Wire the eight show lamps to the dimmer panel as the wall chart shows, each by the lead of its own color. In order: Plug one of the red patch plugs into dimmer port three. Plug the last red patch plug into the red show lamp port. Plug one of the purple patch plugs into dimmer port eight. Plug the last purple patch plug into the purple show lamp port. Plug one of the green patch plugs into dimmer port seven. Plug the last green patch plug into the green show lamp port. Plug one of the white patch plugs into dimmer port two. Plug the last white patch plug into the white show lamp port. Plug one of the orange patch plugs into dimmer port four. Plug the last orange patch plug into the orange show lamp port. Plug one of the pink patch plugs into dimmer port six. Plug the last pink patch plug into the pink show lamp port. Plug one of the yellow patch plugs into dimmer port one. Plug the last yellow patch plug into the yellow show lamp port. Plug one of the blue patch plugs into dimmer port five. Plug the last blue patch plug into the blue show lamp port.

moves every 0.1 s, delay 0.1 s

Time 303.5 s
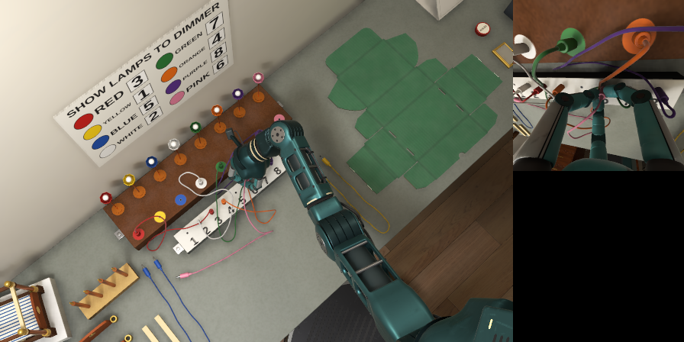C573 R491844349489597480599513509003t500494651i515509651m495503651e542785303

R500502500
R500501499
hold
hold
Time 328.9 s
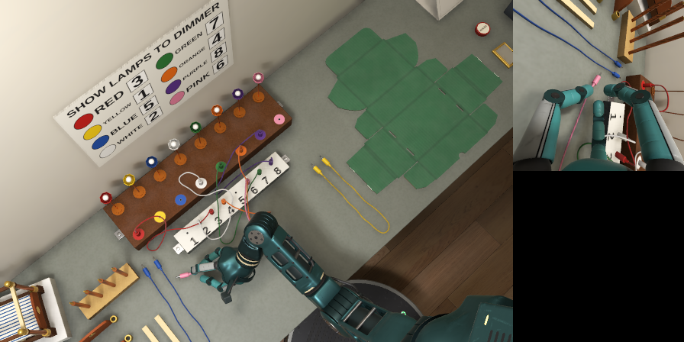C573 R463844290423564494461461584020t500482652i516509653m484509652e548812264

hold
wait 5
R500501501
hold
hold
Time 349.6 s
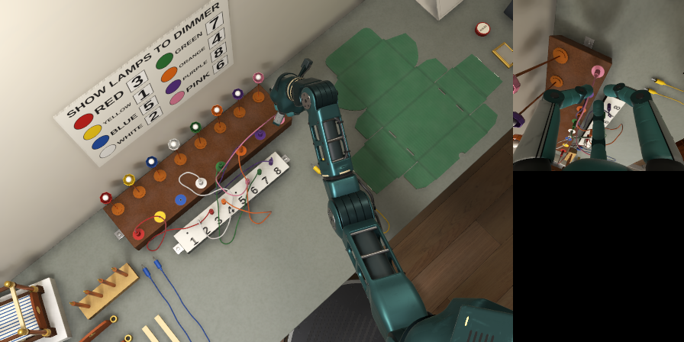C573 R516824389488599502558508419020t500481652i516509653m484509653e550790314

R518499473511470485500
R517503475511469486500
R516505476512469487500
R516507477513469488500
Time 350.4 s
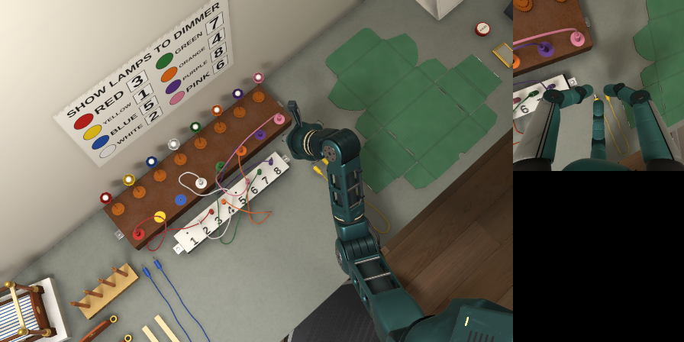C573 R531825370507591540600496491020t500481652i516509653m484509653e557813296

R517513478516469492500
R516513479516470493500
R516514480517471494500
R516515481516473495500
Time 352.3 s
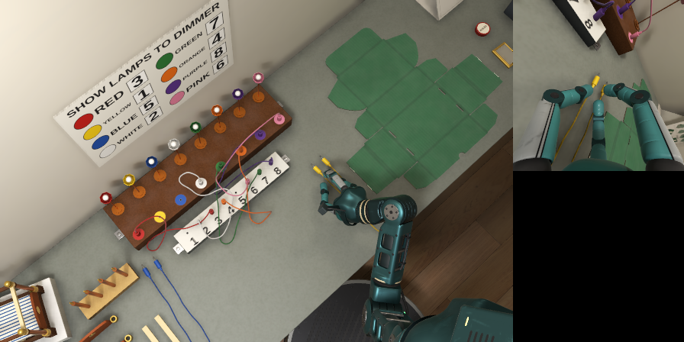C573 R546845350460557571561459568020t500481652i516509653m484509653e573831261

Re500497498
Re500493497
R500501500e499489495
Re499487494
Re499484494
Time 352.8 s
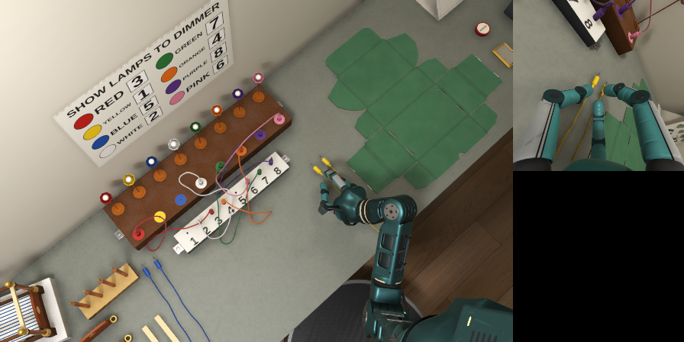C573 R546845350460558571561459568020t500481652i516509653m484509653e573828260

Re499482494
Re499480494
Re499479494
Re499480495
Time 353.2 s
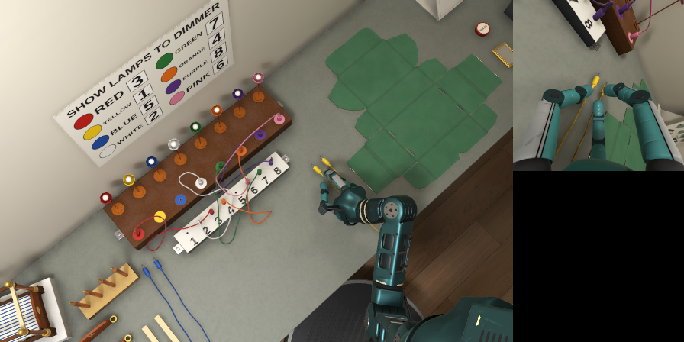C573 R546845350460558571561459568020t500481652i516509653m484509653e573821257

Re500481496
Re500483497
R500499500e500485498
Re500488498
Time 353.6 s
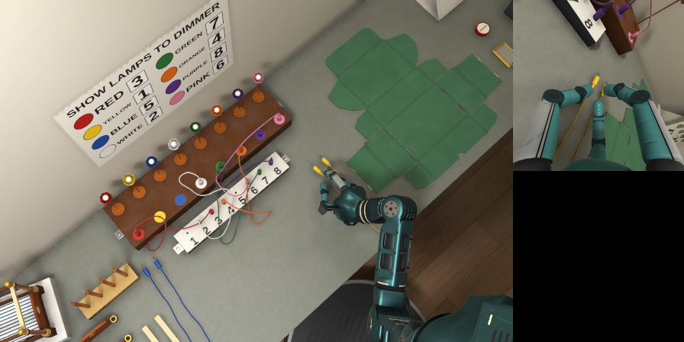C573 R546845350460557571561459568020t500481652i516509653m484509653e572813256

hold
Re500496499
hold
hold
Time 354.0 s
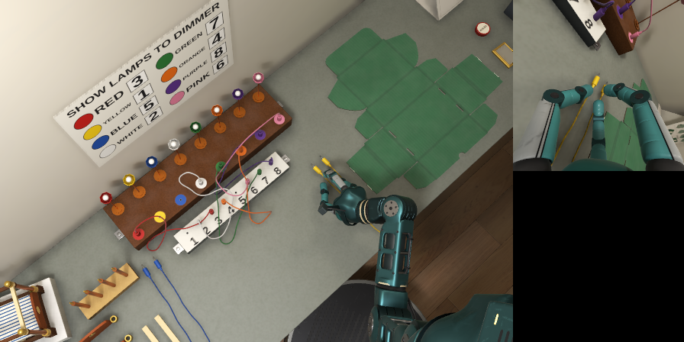C573 R546845350460558571561459568020t500481652i516509653m484509653e572810255

hold
hold
R500489500
R501479500500499500500
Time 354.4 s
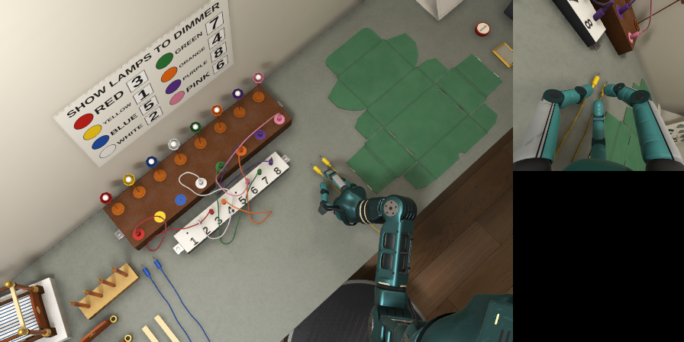C573 R546845350460558571561459568020t500481652i516509653m484509653e572810255

R503477503497492498500
R506485505495486497500
R506502507495485497500
R504519504496489498500
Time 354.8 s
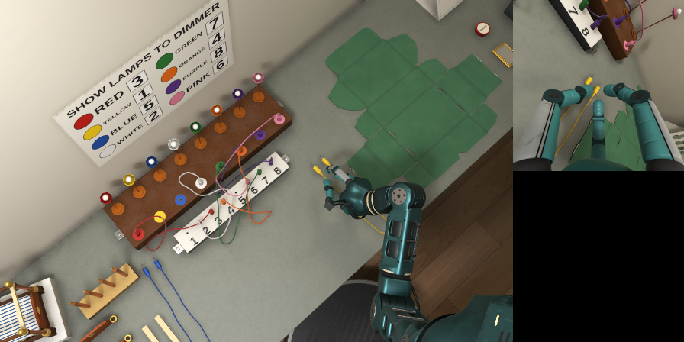C573 R548837351453561563551460576020t500481652i516509653m484509653e574808262

R502521502497494499500
R500513500499498499500
R500505500
R500502499
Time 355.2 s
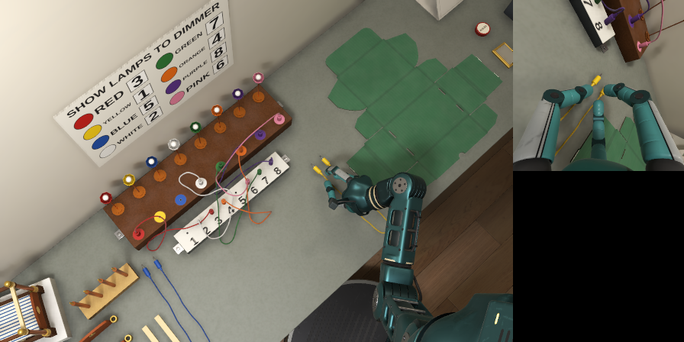C573 R548844352449564558544462581020t500481652i516509653m484509653e575807268

hold
hold
hold
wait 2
R493504507
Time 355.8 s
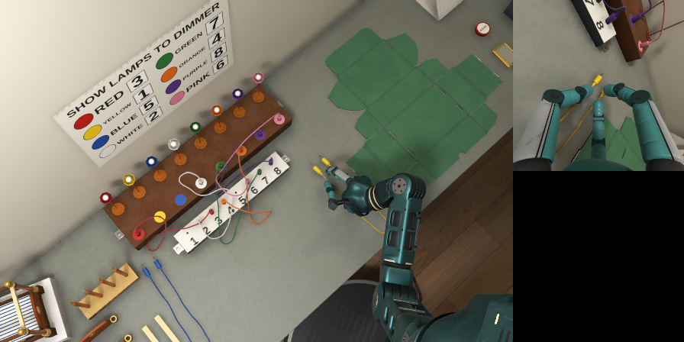C573 R548844351449564558544462581020t500481652i516509653m484509653e575807268

R487507515500499500500
R484509519
R485509518500499500500
R488510513500499500500
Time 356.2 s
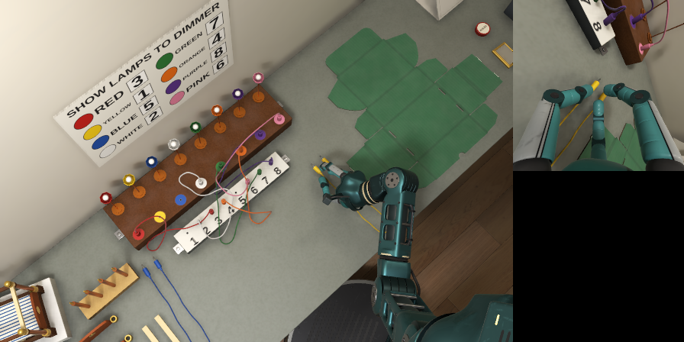C573 R544847356449564557543462582020t500481652i516509653m484509653e574805272

R493510507
R497510502
R499508501
R500506500
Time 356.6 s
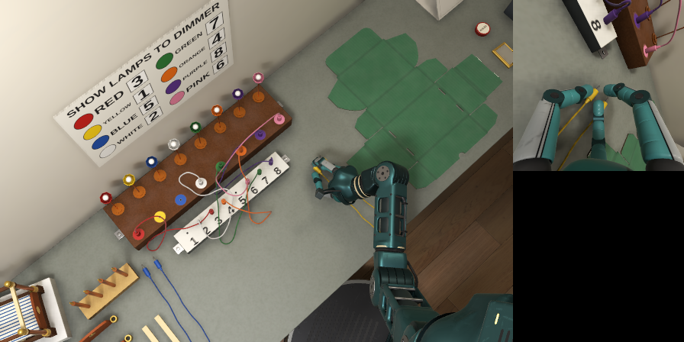C573 R541851360448564557542462582020t500481652i516509653m484509653e573804276

R500504500
hold
R500501500
hold
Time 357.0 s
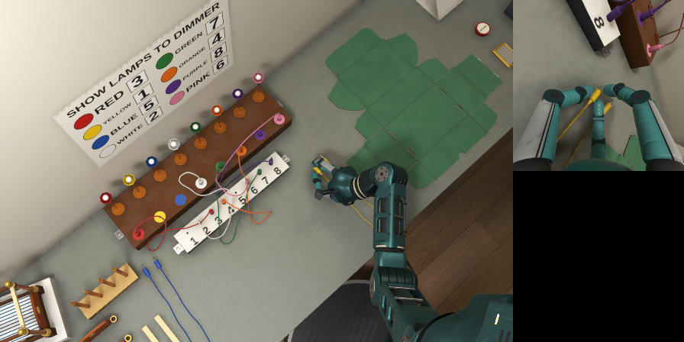C573 R541853360448564557542462582020t500482652i516509653m484509653e573804276

Rt500500501
hold
hold
Rt500502501i497498500m502499500
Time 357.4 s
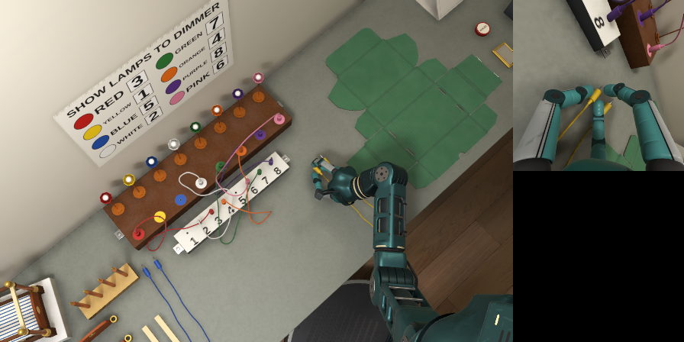C573 R541853360448564557542462582019t500483652i516509653m484509653e573804276

R500502500t500505500i495497500m504497500
Rt500505500
Rt500505500i495497500m505497500
Rt500503499i496498498m504498498
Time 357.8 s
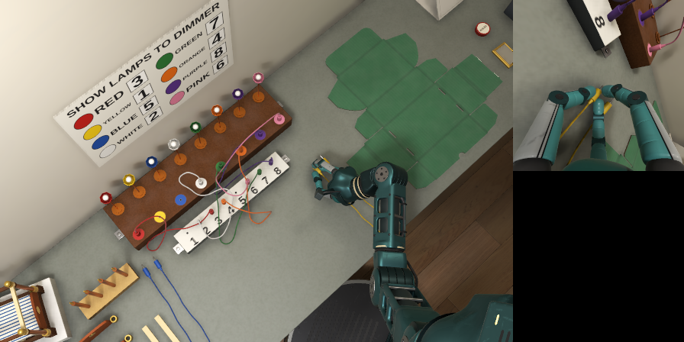C573 R541853360448564557542462582012t500487653i512507653m487508653e573804276

Rt500507497i492495496m509495496
Rt500509496i491495495m511494494
Rt500506497i495497498m508495496
Rt500507497i498499499m509495496
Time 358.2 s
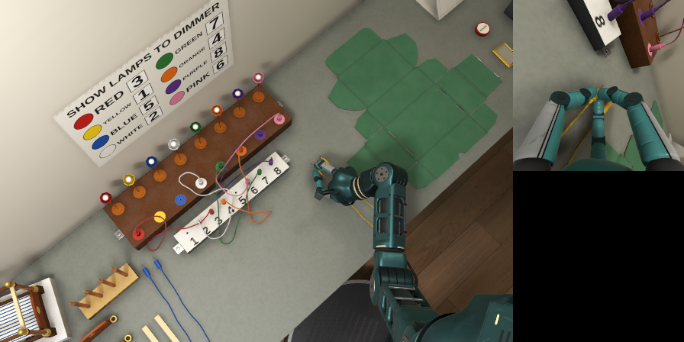C573 R541853360448564557542462582004t500488653i505503650m488507653e573804276

R500498500t500506498m508496497
R500494500t500505498i501501500m506497497
R500489501
R500482501
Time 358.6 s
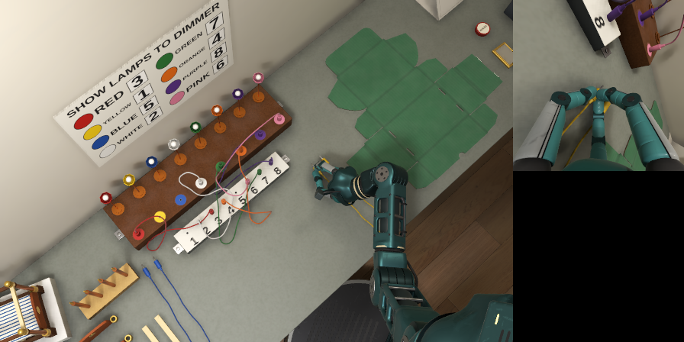C573 R541852360448564557542462582004t500488653i504502650m488507653e573804276

R500466500
R501451501
R503443506503503502500
R504443510506506503500i499499500m507496497
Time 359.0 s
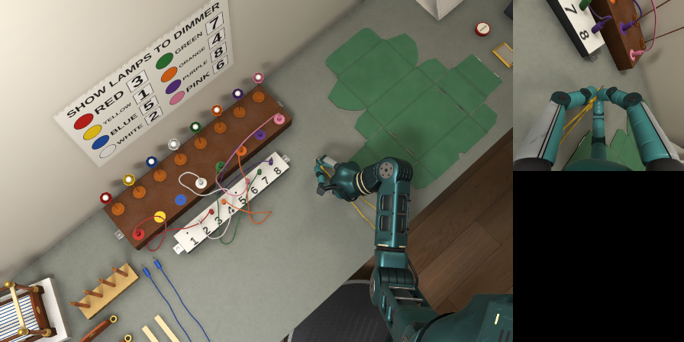C573 R541839360448564557543462582005t500488653i505503650m487507653e573803276

R505444512509508504500t500506497i498499499m508495496
R505444513511509505500t500507497i497499499m509495496
R505444510512509506500i497498498m510494495
R505444505512509507500t500508496i497498498
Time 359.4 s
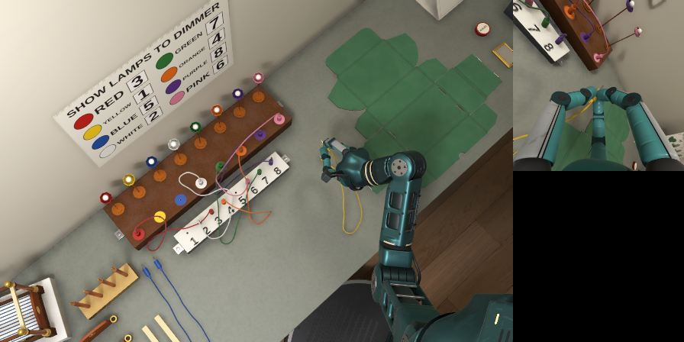C573 R543816365452555569553455572004t500488653i504502650m487507653e574803278

R504444498513509508500
R503444492514508509500
R502445487516508510500
R502445485518508511500
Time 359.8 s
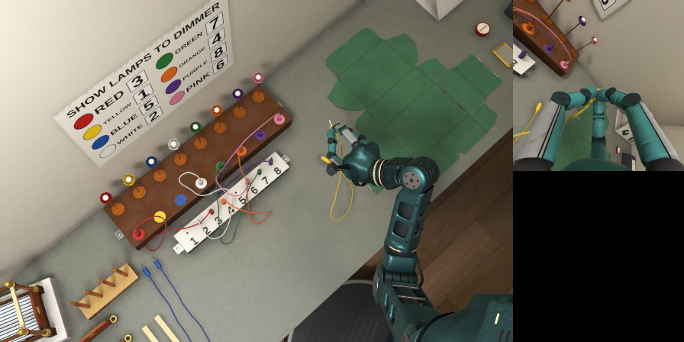C573 R545792365457536583566450556003t500489653i503502649m488507653e575803276

R503445489519506512500
R504445495520503512500
R505444500519501511500
R506444502517500509500
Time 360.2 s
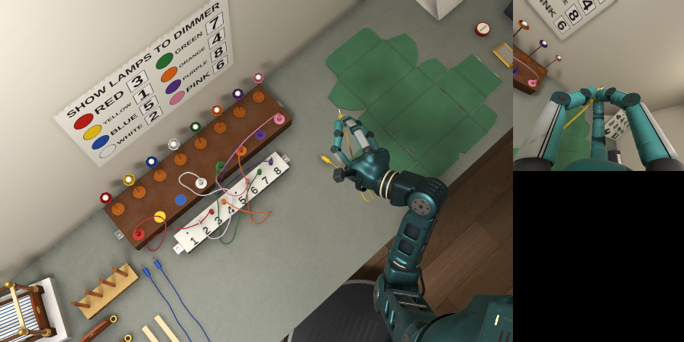C573 R546768361461507592578450537003t500489653i503502649m488507653e576805272

R506443502513499506500t500506497i499499499m509495495
R506443501510498504500t500504498i501501501m506496497
R506442501507498502500
R506442501
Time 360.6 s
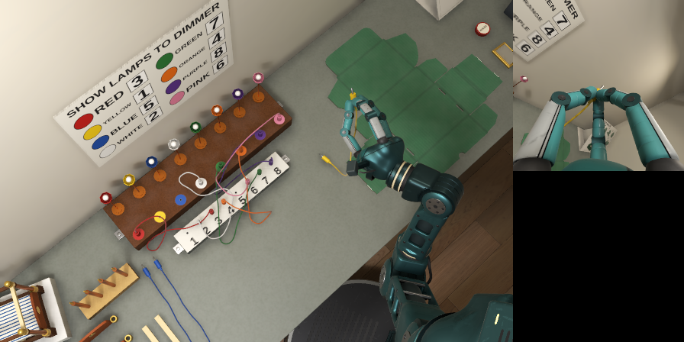C573 R549744362460486591583451529004t500488653i504502649m488507653e579800282

R505442501
R503443501501500500500
R502451501
R502462500
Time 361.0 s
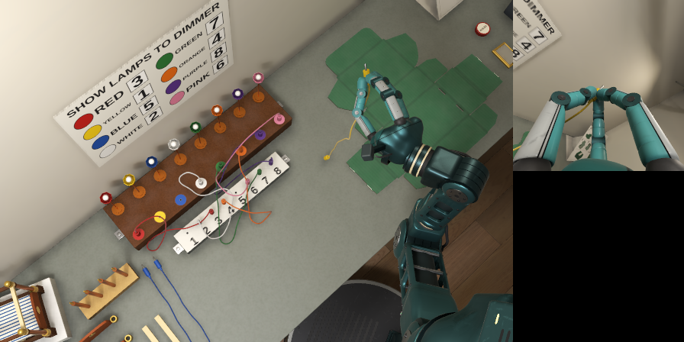C573 R551720362459483590583451528004t500488653i504503650m488507653e585786301

R501475500
R499485498
R490494492
R480499485500499500500
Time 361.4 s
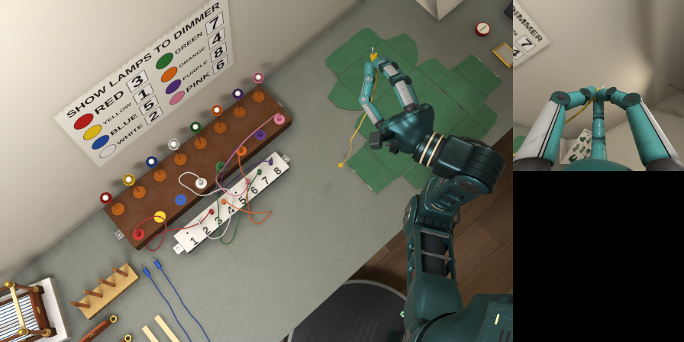C573 R551708362459483590583451528004t500488653i504503650m488507653e588775309

R466502476499496500500
R455502470499492499500
R450503468498487499500
R449503470498484499500
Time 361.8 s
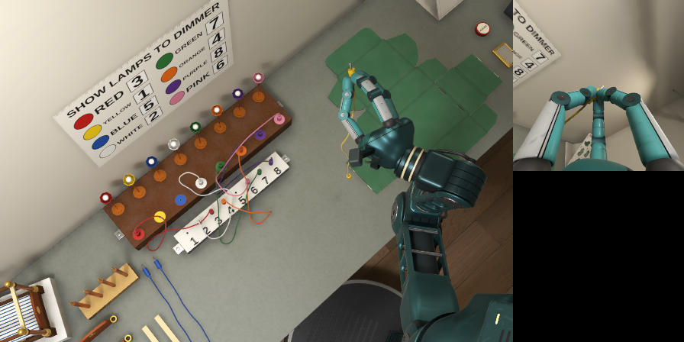C573 R539708353455483588581451533004t500488653i504503650m488507653e579775311

R450504471498483498500
R450504471498484498500
R450503469498484498500
R451503467498483498500
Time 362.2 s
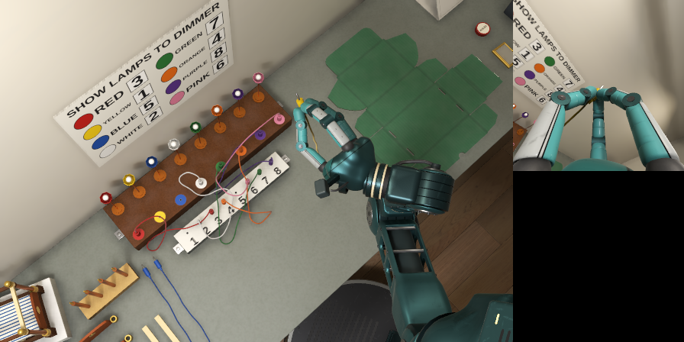C573 R517710340436487576570451551004t500488653i504503650m488507653e566774312

R453503465498483497500
R455504463498483497500
R456503461498484498500
R457503460498484498500
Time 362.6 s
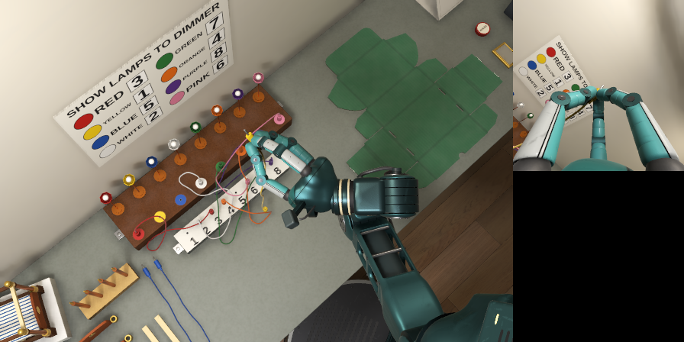C573 R497711325420491559555450567004t500488653i504503650m488507653e551773310

R457503459499483497500
R458504460499482497500
R457505461499482497500
R457506464499483497500
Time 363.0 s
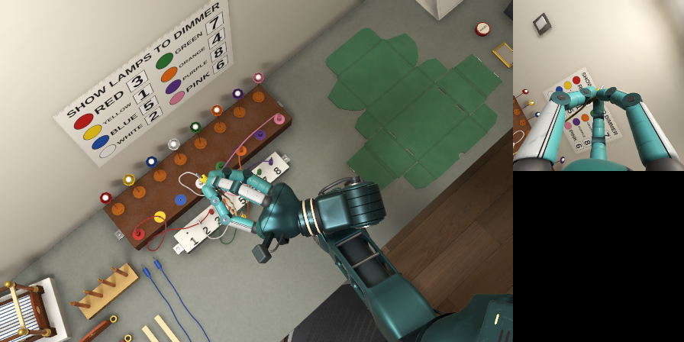C573 R479713308408496539536450579004t500488653i504503650m488507653e536773304

R462506470500486498500
R469506477500489498500
R480506485500493499500
R490507491
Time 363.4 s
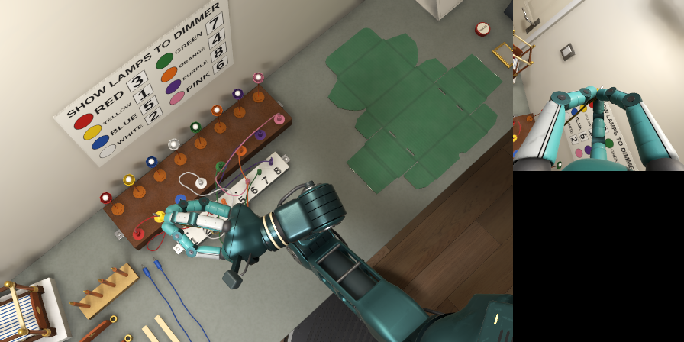C573 R463716295402499519517450585004t500488653i504503650m488507653e525773296

R500514494500497502500
R506523492500495505500
R513535487500493511500
R518543481501493517500
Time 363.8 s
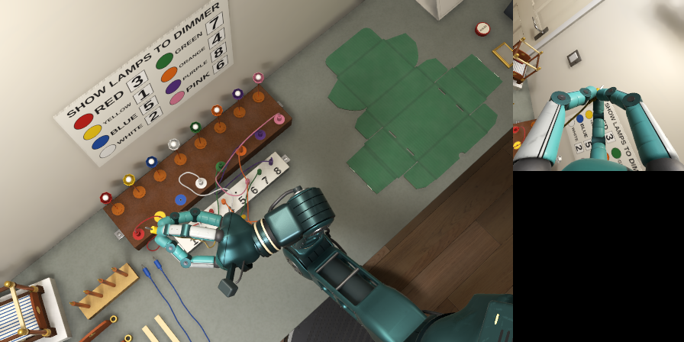C573 R461722291401496513513450586004t500488653i504503650m488507653e527780291

R520545477502496519500
R519543477502500517500
R515538481502502513500m505495497
R510536488501502508500m505495497
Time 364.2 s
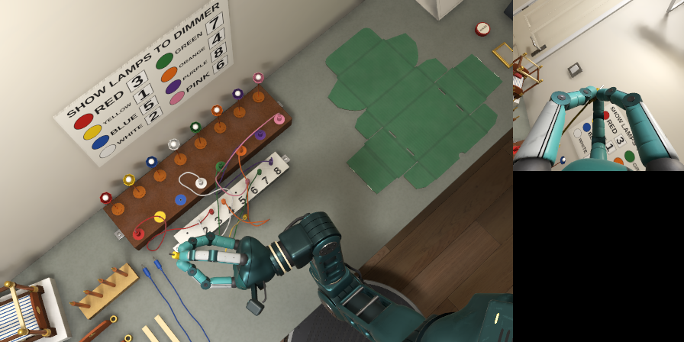C573 R468739283404473507520452586004t500488653i504503650m488507653e548803269

R506540495500502501500m505495497
R504547499499502495500m505495497
R504550501497503488500m505495497
R505550500495504481500m505495497
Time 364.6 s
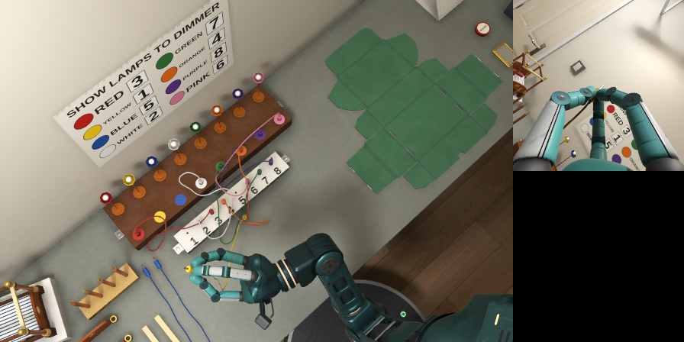C573 R472755279405469510525453585005t500488653i504503650m488507653e562810252

R505549500493505475500m505495497
R505546501493506474500t500506498m506495497
R503530501496505483500t500506497i499499499m507494496
R501512500498502493500t500507497i498499499m508494496
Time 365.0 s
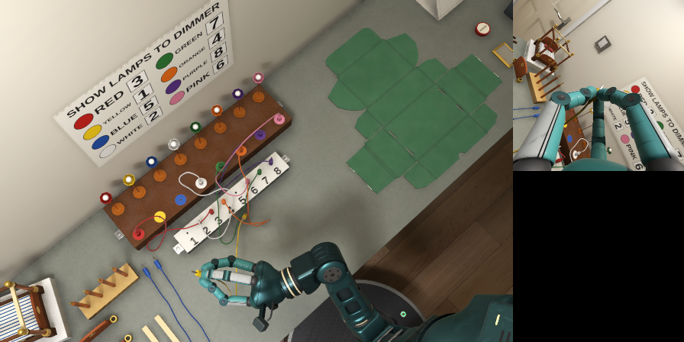C573 R474776280402500518516454587004t500488653i504503650m488507653e567810247

Rt500506497i499499499m507494496
Rt500504498i501501501m506495497
Rm505495497
Rm505495497
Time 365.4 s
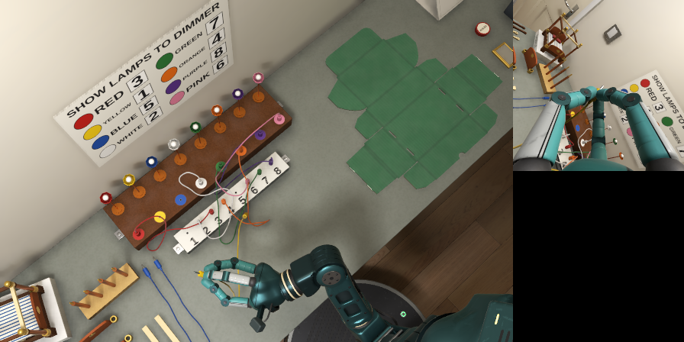C573 R474780280402506520515454588004t500488653i504502650m488507653e567810246

R500505500499501497500m505495497
R502522500497505487500m505495497
R503539500495508477500m505495497
R504548500495510473500m505495497
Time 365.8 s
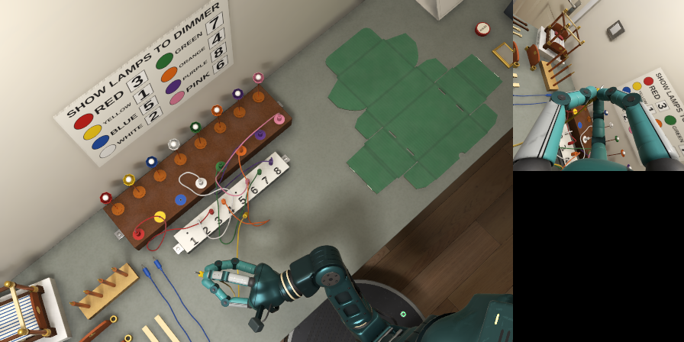C573 R474783280404514522514455588005t500488653i505503650m488507653e567810246

R503547501495509475500t500505497i499499499m506494496
R502540501496507482500t500506497i498499499m507494496
R500535503497506488500t500507497i498499498m508493495
R494535511496508493500t500505498i501500500m505495497
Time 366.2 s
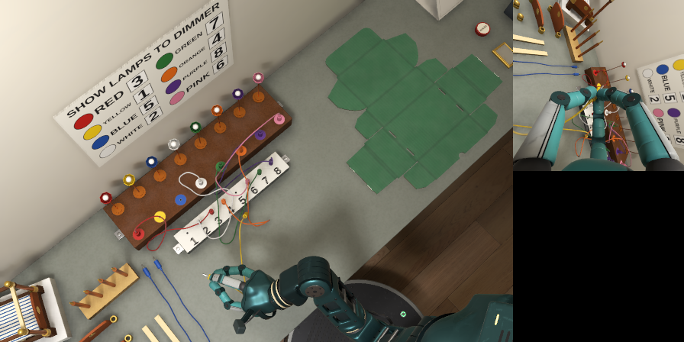C573 R476803281417546532510457590004t500488653i504503650m488507653e566810246

R487538519495512495500m505495497
R483537525495514496500m505495497
R481536528495516495500i499500500m506494497
R481535529496516495500t500506497m507494496
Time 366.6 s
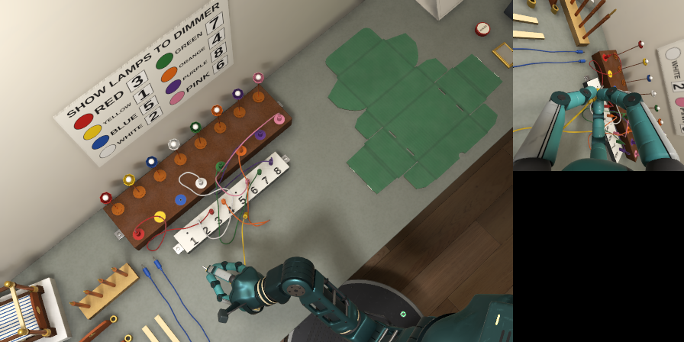C573 R472818287427555540520461590005t500488653i505503650m488507653e565810246

R480535529497516495500t500507497i498499499m508493496
R481535529498515495500i497498499m509493495
R482533526499513496500t500508496i496498498m509492494
R485529521500510497500m509492494
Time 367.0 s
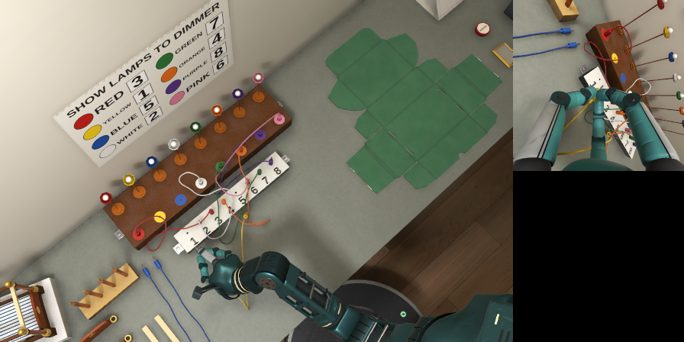C573 R464833300442562553537463585004t500488653i504502650m488507653e558809250

R490524515500506498500m509492494
R495517508m509493495
R499512503500501500500t500507497i499499499m508493495
R500508500t500505498i501501501m505494497
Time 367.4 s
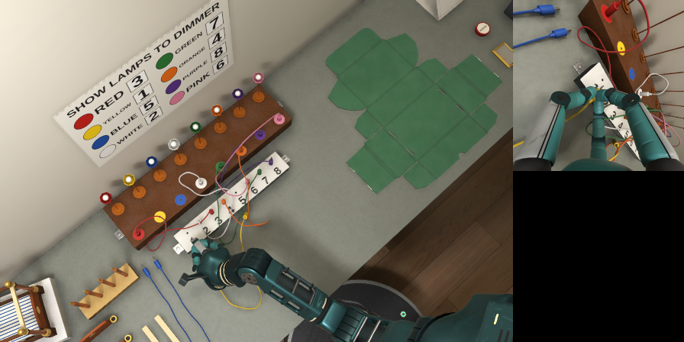C573 R460844306450564558544462581003t500488653i503502649m488507653e553808253

R500506500t500504498i502501501m504495497
R499505500m504495497
R500505500m505494497
R500505500t501505498i499499499m506494497
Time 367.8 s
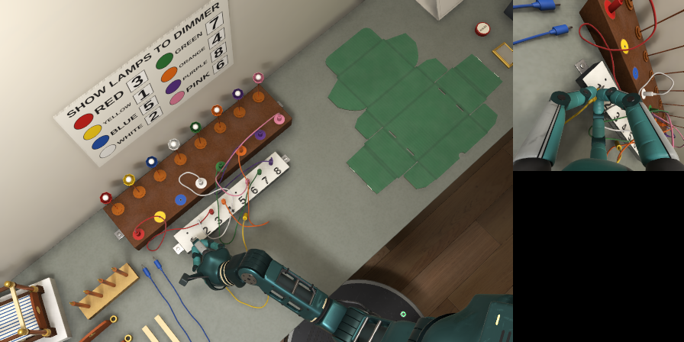C573 R460846307449564558545462581004t500488653i505503650m488507653e553808253

Rt501506497i498499498m507493496
Ri497498498m508493495
Rt501507497i496497498m509492495
Ri495497498m509492495
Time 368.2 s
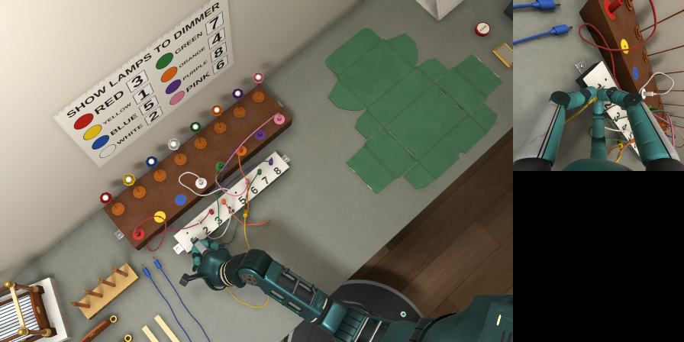C573 R460846307449563558545462581004t500489652i505503650m488507653e553808253

Rt501507497m509492495
Rt501507497m509492495
Rt501507497m509492495
Rt501507497m509492495
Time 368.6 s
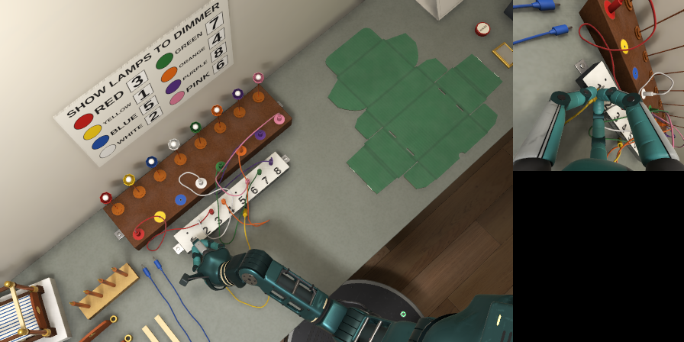C573 R460846307449563558545462581004t500489652i505503650m488507653e553808253

Rt501507497m509492495
Rt501507497m509493495
Rt501507497m509493495
Rt501507497m509493495
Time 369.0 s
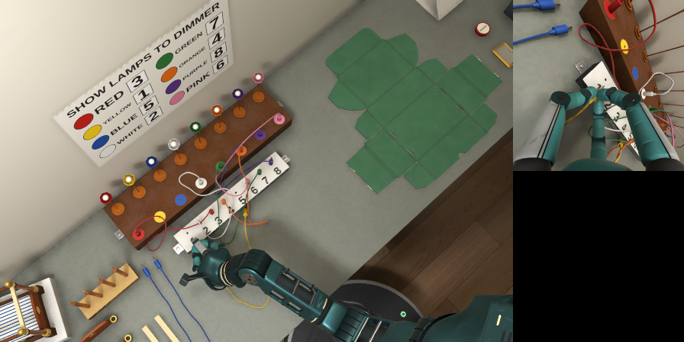C573 R460846307449563558545462581004t500489653i505503650m488507653e553808253

Rt501507497i495497497m509493495
Rt501507497m509493495
Rt501507497m509493495
Rt501507497m509493495
